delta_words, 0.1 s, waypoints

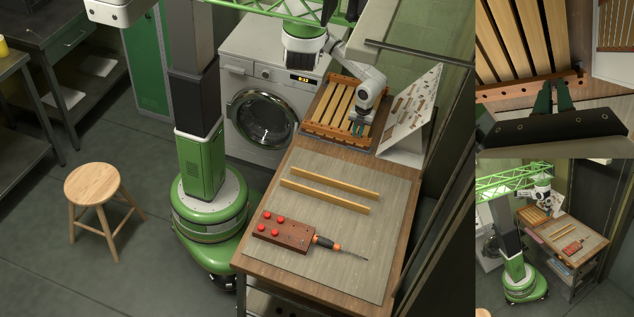R 493 1369 1411, 0 100 -1, 92 0 -40, 15. Base. Camera 2311, -1 73 68, 100 1 0

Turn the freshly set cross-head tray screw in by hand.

R right 0 ccw 16 B500500500
